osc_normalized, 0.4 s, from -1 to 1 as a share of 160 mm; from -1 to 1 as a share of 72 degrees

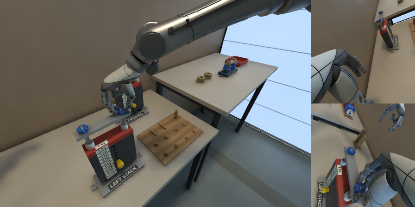R 495 31 301, 0 0 -100, 13 99 0, 18, tips 15 31 134, 27 66 135, 7 65 135, -11 46 60. L 535 418 372, -1 0 -100, -91 42 1, 62, tips 12 -12 134, 26 -90 135, 7 -90 135, -11 -43 71. Base. Head -11 36. Camera 142 -15 570, 79 -15 -59, -19 -98 0

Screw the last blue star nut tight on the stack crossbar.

[0.001, 0.000, 0.006, -0.002, -0.002, -0.125, 0.92, 0.000, 0.000, 0.000, 0.000, 0.000, -0.006, -0.003, -0.006, -0.004, 0.000, 0.000, 0.000, 0.000, 0.003, -0.001, 0.000, 0.000, 0.000, -0.19, 0.000, 0.000, 0.000, 0.000, 0.000, 0.000, 0.000, 0.000, 0.000, 0.000, 0.000, 0.000, 0.000, 0.000, 0.000, 0.000, 0.000]
